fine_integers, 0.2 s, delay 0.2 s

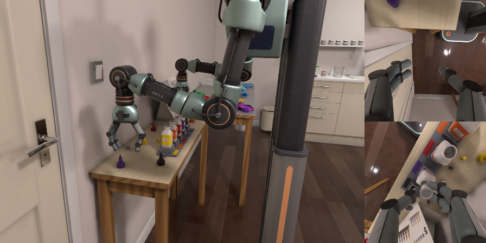R 403 -408 166, 0 0 -100, 79 61 0, 11, tips 0 -15 145, 12 13 146, -12 13 147. L 429 226 173, 0 0 -100, -100 1 0, 56, tips 0 37 145, 12 -36 147, -12 -36 147. Base. Camera 49 991 513, 23 -93 -28, -97 -25 2
40317,-40814,16574,13872,28158,6,1104,0,-1532,14484,1151,1280,14613,-1151,1283,14667,42933,22617,17313,-22114,22310,23,5576,0,3697,14508,1151,-3587,14657,-1152,-3591,14659,0,0,0

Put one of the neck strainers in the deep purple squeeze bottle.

40319,-40606,16468,13913,28157,32,0,0,-506,14069,1151,605,14370,-1152,439,14323,42933,22587,17314,-22114,22311,32,5628,0,3764,14510,1151,-3580,14658,-1151,-3584,14660,-3,14,0
